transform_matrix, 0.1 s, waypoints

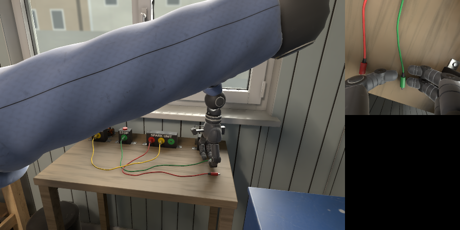R 546 -827 2, 0 0 -100, 100 1 0, 20, tips 0 -22 158, 15 21 160, -15 20 159. Base. Camera -171 -557 467, 93 -15 -34, -15 -99 2
matrix: -0.009 1.000 0.001 0.546 1.000 0.009 0.005 -0.827 0.005 0.001 -1.000 0.002; gripper: 0.020; thumb: 0.000 -0.022 0.158; index: 0.015 0.021 0.160; middle: -0.015 0.020 0.159
base: 0.000 0.000 0.000

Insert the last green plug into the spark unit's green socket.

matrix: -0.009 1.000 0.000 0.546 1.000 0.009 0.003 -0.827 0.003 0.000 -1.000 -0.002; gripper: 0.021; thumb: 0.000 -0.021 0.159; index: 0.015 0.019 0.160; middle: -0.015 0.020 0.160
base: 0.000 0.001 0.001
